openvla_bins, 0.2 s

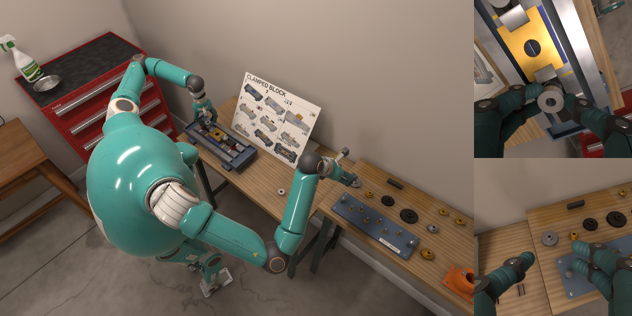R 371 47 986, 68 14 72, 49 65 -58, 41, tips 0 -30 145, 12 29 146, -12 29 147. L -142 -172 1366, 12 57 81, -96 29 -6, 21, tips 0 19 145, 12 -19 146, -12 -19 146. Base. Camera 1066, -11 -62 -78

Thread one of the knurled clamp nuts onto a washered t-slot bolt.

128 128 128 128 128 128 85 128 128 128 128 128 128 128 128 128 128 129 130 128 128 128 12 128 128 128 128 128 128 128 128 128 128 128 128
